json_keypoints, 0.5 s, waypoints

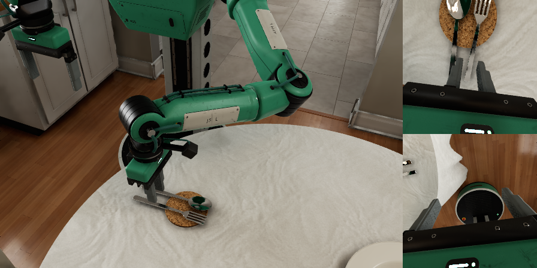R 596 11 245, 0 0 -100, 0 -100 0, 110. L 658 283 50, 0 5 -100, 100 1 0, 25. Camera 1088 576 673, -69 -29 -66, -39 92 0
{"right": {"points": [596.7, 11.6, 365.3, 596.4, 76.4, 245.2, 596.4, -53.6, 245.5]}, "left": {"points": [658.3, 277.3, 169.8, 680.7, 283.6, 50.0, 635.5, 283.1, 50.0]}}

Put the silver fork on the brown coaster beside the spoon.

{"right": {"points": [596.1, 11.4, 365.5, 596.0, 76.3, 245.4, 596.0, -53.7, 245.5]}, "left": {"points": [613.7, 274.6, 253.5, 636.0, 280.9, 133.6, 590.8, 280.3, 133.7]}}
